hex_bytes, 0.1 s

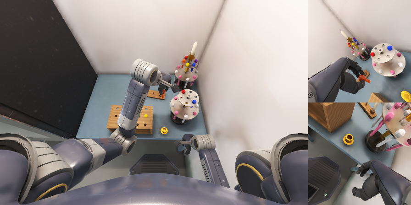R 190 723 113, -1 91 -42, 0 42 91, 41, tips 15 19 124, 24 75 126, 7 74 125, -10 40 66, -22 39 60. L 47 461 349, 0 100 0, -56 0 -83, 13, tips 15 -32 124, 24 -61 125, 6 -61 125, -10 -43 56, -22 -42 51. Base. Head 0 59. Camera 786, 0 86 52, 100 0 0

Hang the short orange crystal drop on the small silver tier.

7FB7FF80180080080093980080080080080080080080080080080080080080080091175F7B48197FB7C6FE8800800800800800800800800800800800800800800800800800800800800
